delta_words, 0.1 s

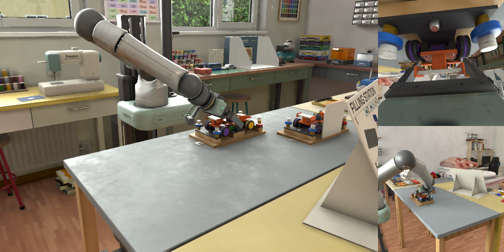R 140 312 1023, 62 64 46, -59 0 80, 110. Camera 373, 0 31 95, 100 0 0

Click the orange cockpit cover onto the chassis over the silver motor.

R up 18 tipnear 1
